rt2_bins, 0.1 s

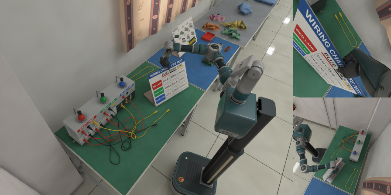R 524 -420 238, -53 -8 -84, 83 -27 -50, 0, tips 17 40 123, 21 52 126, 4 50 125, -12 47 121, -27 47 109. Base. Camera 308 776 1249, 20 -62 -76, -93 -35 5

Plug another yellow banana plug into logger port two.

0 127 127 128 128 130 136 255 128 128 128 128 128 128 128 128 128 128 128 128 128 128 128 128 128 128
